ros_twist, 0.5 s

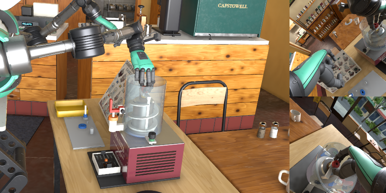R 560 -36 340, 1 0 -100, 16 -99 1, 23, tips 15 26 125, 25 64 126, 6 64 125, -10 40 66, -21 39 60. L 477 246 421, 0 0 -100, -98 18 0, 29, tips 16 -16 107, 16 -78 108, 6 -44 74, -10 -40 66, -22 -39 60. Base. Camera 117 -1238 790, 32 88 -36, 95 -32 8

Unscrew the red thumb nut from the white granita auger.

right_twist: {linear: {x: 0.000, y: 0.000, z: -0.001}, angular: {x: -0.01, y: 0.01, z: 1.80}}
right_gripper: {position: 0.004}
right_thumb: {thumb_x: 0.002, thumb_y: 0.032, thumb_z: -0.008}
right_index: {index_x: -0.001, index_y: -0.022, index_z: -0.005}
right_middle: {middle_x: -0.001, middle_y: -0.009, middle_z: -0.004}
right_ring: {ring_x: 0.000, ring_y: 0.000, ring_z: -0.006}
right_little: {little_x: 0.001, little_y: 0.000, little_z: -0.005}
left_twist: {linear: {x: 0.000, y: 0.000, z: 0.000}, angular: {x: 0.00, y: 0.00, z: 0.00}}
left_gripper: {position: 0.030}
left_thumb: {thumb_x: 0.000, thumb_y: 0.000, thumb_z: 0.000}
left_index: {index_x: 0.000, index_y: 0.000, index_z: 0.000}
left_middle: {middle_x: 0.000, middle_y: 0.000, middle_z: 0.000}
left_ring: {ring_x: 0.000, ring_y: 0.000, ring_z: 0.000}
left_little: {little_x: 0.000, little_y: 0.000, little_z: 0.000}
cmd_vel: {linear: {x: 0.000, y: 0.000}, angular: {z: 0.000}}
